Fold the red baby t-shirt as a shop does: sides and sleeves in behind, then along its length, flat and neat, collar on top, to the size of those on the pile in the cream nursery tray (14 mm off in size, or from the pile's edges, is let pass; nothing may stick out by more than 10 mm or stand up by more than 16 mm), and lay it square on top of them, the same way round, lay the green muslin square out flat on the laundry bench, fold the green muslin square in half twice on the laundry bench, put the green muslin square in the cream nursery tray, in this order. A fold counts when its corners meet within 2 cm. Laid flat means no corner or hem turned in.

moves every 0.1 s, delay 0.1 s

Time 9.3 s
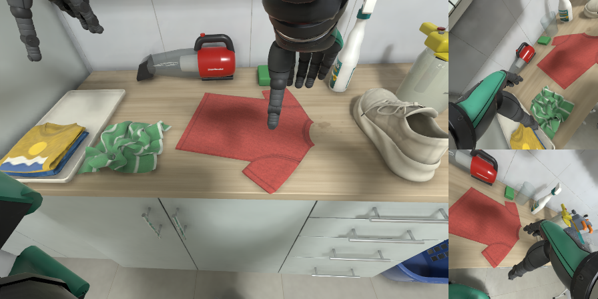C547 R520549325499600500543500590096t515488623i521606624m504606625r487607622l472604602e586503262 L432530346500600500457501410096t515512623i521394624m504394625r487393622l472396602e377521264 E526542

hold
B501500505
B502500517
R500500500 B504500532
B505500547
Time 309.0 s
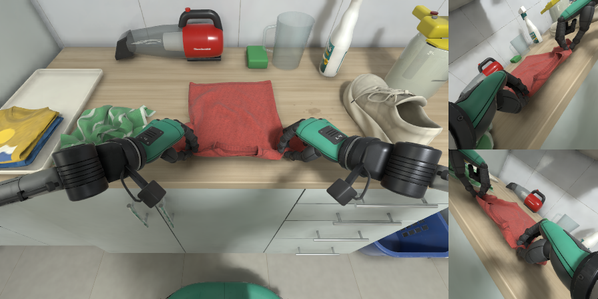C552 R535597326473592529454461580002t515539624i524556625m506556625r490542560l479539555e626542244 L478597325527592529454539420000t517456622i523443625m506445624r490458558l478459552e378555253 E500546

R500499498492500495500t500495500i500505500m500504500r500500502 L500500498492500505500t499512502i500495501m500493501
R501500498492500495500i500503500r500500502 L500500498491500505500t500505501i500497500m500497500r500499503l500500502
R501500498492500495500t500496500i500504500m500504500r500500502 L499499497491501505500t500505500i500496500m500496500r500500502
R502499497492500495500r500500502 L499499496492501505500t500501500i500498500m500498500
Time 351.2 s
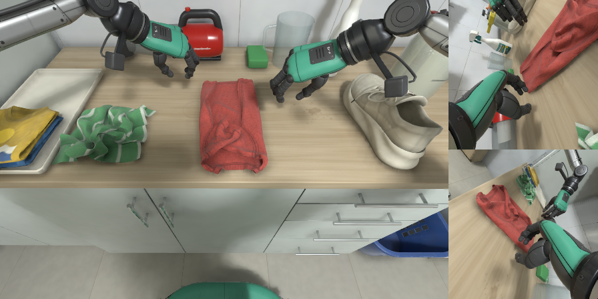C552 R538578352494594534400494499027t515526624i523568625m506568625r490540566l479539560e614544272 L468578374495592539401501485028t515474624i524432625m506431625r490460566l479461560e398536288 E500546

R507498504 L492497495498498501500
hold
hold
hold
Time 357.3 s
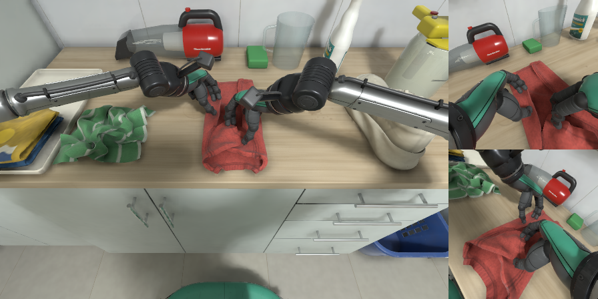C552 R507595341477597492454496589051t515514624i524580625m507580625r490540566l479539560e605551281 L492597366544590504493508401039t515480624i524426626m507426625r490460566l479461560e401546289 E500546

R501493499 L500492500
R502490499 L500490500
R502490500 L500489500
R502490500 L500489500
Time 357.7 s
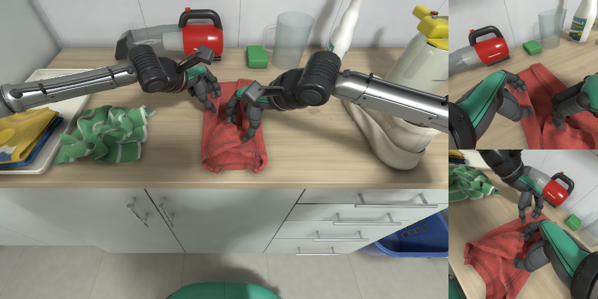C552 R508592341477597492454496589051t515514624i524580625m507580625r490540566l479539560e605550281 L492593367544590504493508401039t515480624i524426626m507426625r490460566l479461560e401545289 E500546

R502490500m500499500 L500490500
R502490501499500500500 L500491500
R501491503499501501500t500502500i500498500m500498500 L499493501499500500500t501499500i500501500m500501500
R503492508499502502500t501506500m500498500l500500499 L498494504
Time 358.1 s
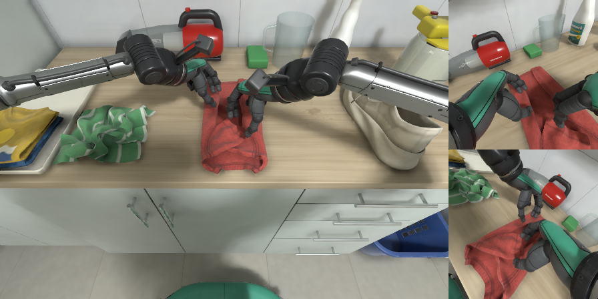C552 R509588341477597492454496589051t515514624i524580625m507580625r490540566l479539560e606549281 L492589367544590504493508401039t515480624i524426626m507426625r490460566l479461560e400543289 E500546

R506493514498502503500t500502500m500498500l500501500 L498495508499501500500t500498500i500502500m500502500
R509493521497502504500t500503500i500498500m500498500 L497496514498501500500t500496499i500503499m500502499
R512494527497502504500t500508499i500495500m500495499r500500498l500500498 L496496519498501500500t500499500i500502500m500502500
R514494533497502503500t500500499i500499500m500499500r499500500l500499500 L495496522498501500500t500497500i500502500m500502500
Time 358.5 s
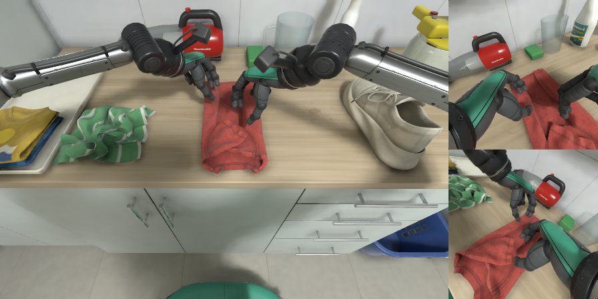C552 R512585348471595489457497590044t515518625i524578625m506577625r490540566l479540559e606548282 L490587371544590501492505400034t515478624i524429625m507428625r490460566l479461560e402542290 E500546

R515495536497503503500t500506499i500497499m500497499r500500499l500500499e492496509 L494497524t501493499i499504499m500504499r500499498l500499498e511495508
R514495537498503504500t500499500i500498500m500499500r500500501l500500501 L495498525499500499500t500499500i500501500m500501500r499500500l501500500
R514496536498503504500t500503500 L496497525498500499500t500495499i500503499m500503499r500500499l500500499
R513498532498503504500t501508499i500496500m500496500r500501498l500500499 L497498522498501500500t499502501i501499501m500499501r500500502l500500501
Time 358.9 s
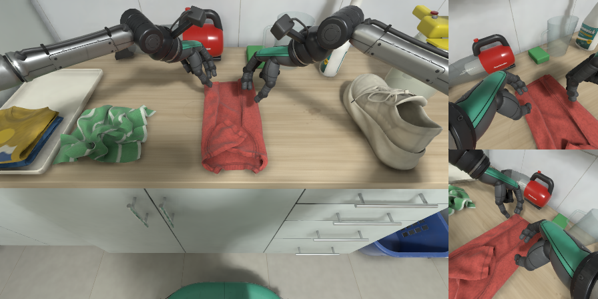C552 R518583364466593486460499592037t515522624i524574625m506574625r490540565l478539559e602547285 L488586382545589498491502400028t516474623i523431625m507431625r490460565l479461559e407540294 E500546

R510499528498504503500t500501500i500497500m500497500r500500501l500500501 L498499520t500498500i500501500m500501500r500500501
R507501525499506502500t500502500r500501500l501500500 L500499515499500500500t500502501i500499501m500500501
R504501523500507501500t499497501r500500501l501500501 L501499511
R501503522500507501500t500502500i500499500m500499500 L502501508
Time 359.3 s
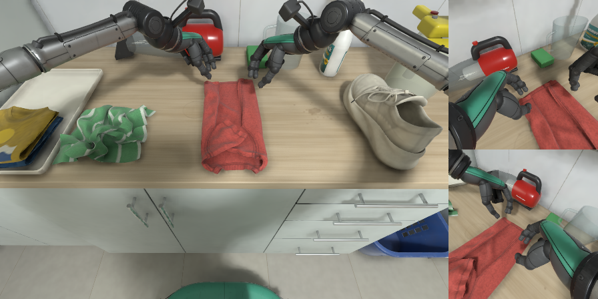C552 R521583376461591486466501594030t515525624i524571625m506571625r490541566l479539559e596548289 L488586389545589495490500401027t515474624i524431625m507431625r490460566l478461559e414541297 E500546

R498504522500507501500t500499501m500499501 L503502507
R497506521501507501500t500504500i500498500m500498500 L503503506
R496507520501507501500t500499500i500499500m500499500 L503503506
R495507518500507501500t500499500 L503504504
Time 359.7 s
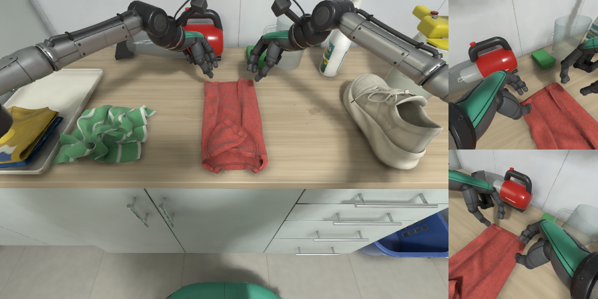C552 R521585386458590490476500597028t515526624i524569625m506570625r490540566l479539559e590548293 L489587392545589495490500401029t515475624i524431626m507432626r490460566l478461559e418542299 E500546

R493506517500506501500e485497508 L502504503
R493507515500505501500 L502504503
R493506514501505501500 L503504502
R494506512501505500500 L502504502
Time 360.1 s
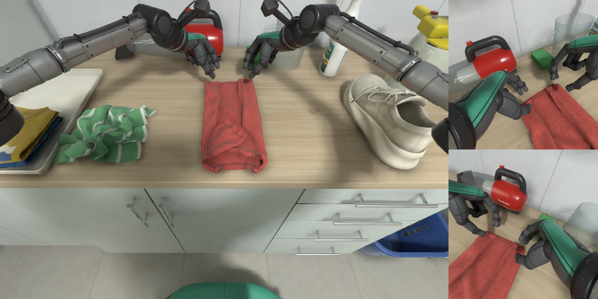C552 R518588393456589493484501599029t515525624i524569625m506569625r490540566l479539559e583548297 L490589394545589495490500401029t515475624i524431626m507432626r490460566l478461559e421543300 E500546

R495505510500504500500 L501504501
R497503506
hold
hold
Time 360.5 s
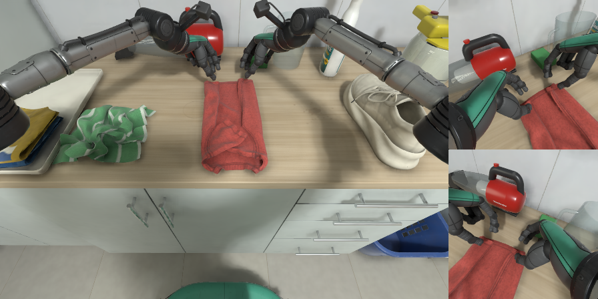C552 R516590397455589494489501599029t515525624i524569625m506569625r490540566l479539559e578548299 L490590394545589495490500401029t515475624i524431626m507432626r490460566l478461559e422543300 E500546

hold
R500502499 L500502500
R500505500 L500504500
R500506500 L500506499
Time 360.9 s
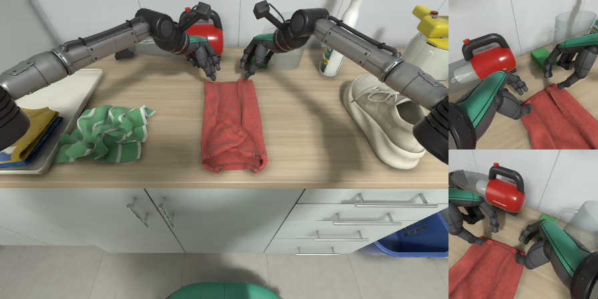C552 R516591397455589495489500599029t515525624i524569625m506569625r490540566l479539559e578548299 L490591394545589495490500401029t515475624i524431626m507432626r490460566l478461559e422544300 E500546

R500507500 L500507499
R500508499 L500508499
R500508499 L500509499499500500500
R500508499 L499509499
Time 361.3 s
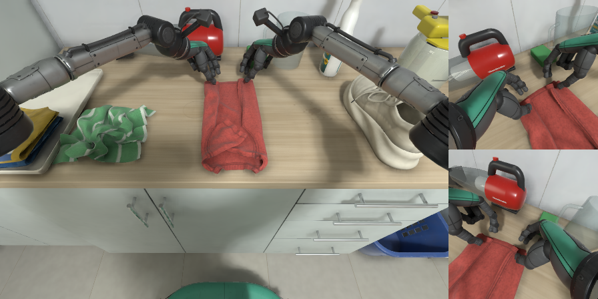C552 R516594397455589495489500599029t515525624i524569625m506569625r490540566l479539559e578550298 L490594394545589495490500401029t515475624i524431626m507432626r490460566l478461559e422545300 E500546

R500508500 L499508499
R500507500 L499506500
R500505499 L500505500
hold
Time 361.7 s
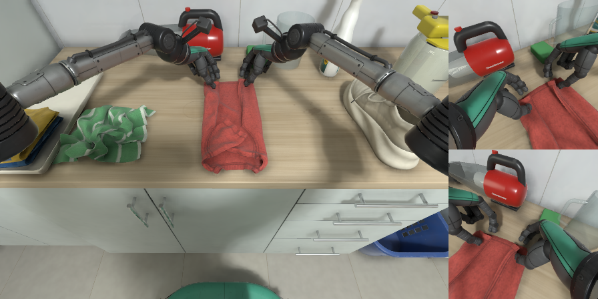C552 R516597397455589495489500599029t515525624i524569625m506569625r490540566l479539559e577552298 L490598394545589495490499401029t515475624i524431626m507432626r490460566l478461559e423547299 E500546

L500501499
R500501500 Lm500499500
Rm500499501
Rt500502500i500498500m500498501 Lt500499500i500501500m500501500
R500501499498500500500t500503500i500499500m500499500 L500501499498500500500t500495499i500504499m500503499
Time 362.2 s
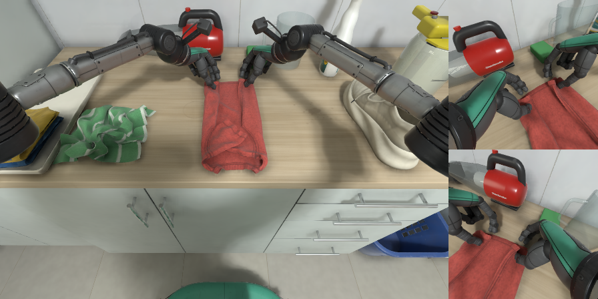C552 R516598397455589495489500599029t515525624i524569625m507569625r490540566l479539559e577552298 L490598394545589495490499401029t515475624i524431626m507431625r490460566l478461559e423547299 E500546

R500501498496500500500t500509498i500496499m500497498r500500498l500500498 L500500499497500500500t501490498i499506499m499506499r500500497l501500498e502495501
Rt501515496i499493498m499493497r500500497l500500497 L500500498t501484496i499508498m499508498
R500501498498500500500r500500497 L499500498r500500497l501500497
R500500498t501511497i499495499m499495499r500500497l501500497 L499500498i500504499m500504499r500500497l501500497
